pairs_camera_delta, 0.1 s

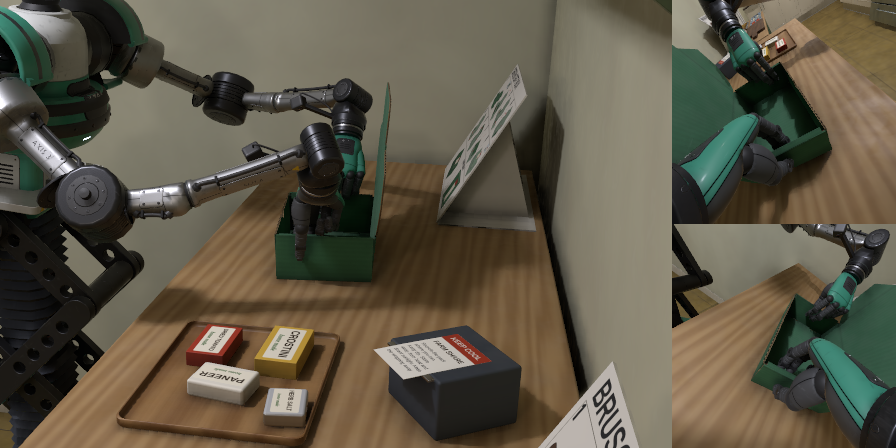R -56 40 1386, -15 93 33, 8 -32 94, 13, tips 15 33 124, 24 61 125, 6 61 125, -10 40 65, -22 39 59. L -17 -30 1606, -17 93 33, 0 -33 94, 4, tips 15 -36 123, 24 -55 123, 7 -55 123, -10 -43 54, -22 -42 50. Base. Camera 533, 2 -95 -32

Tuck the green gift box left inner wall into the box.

R: position x=+2 y=+6 z=+1 rotation rx=-0.1 ry=-0.3 rz=+0.6 grip=+1 thumb thumb_x=+0 thumb_y=+0 thumb_z=+0 index index_x=+0 index_y=+0 index_z=+0 middle middle_x=+0 middle_y=+0 middle_z=+0 ring ring_x=+0 ring_y=+0 ring_z=+2 little little_x=+0 little_y=+0 little_z=-1 | L: position x=+0 y=+20 z=+7 rotation rx=+1.1 ry=-0.6 rz=+1.9 grip=-4 thumb thumb_x=+3 thumb_y=-25 thumb_z=-11 index index_x=-2 index_y=+8 index_z=-3 middle middle_x=-1 middle_y=+9 middle_z=-4 ring ring_x=+0 ring_y=+1 ring_z=+3 little little_x=+0 little_y=+0 little_z=+1 | base forward=+0 left=+0 turn_left=+0.0
